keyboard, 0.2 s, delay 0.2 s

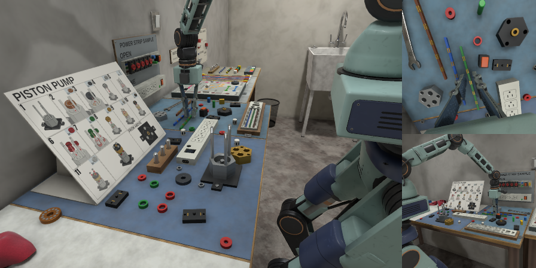R -55 342 909, 0 100 0, 96 0 -28, 18. Base. Camera 368, -1 44 90, 100 3 0

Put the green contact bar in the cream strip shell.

> x18
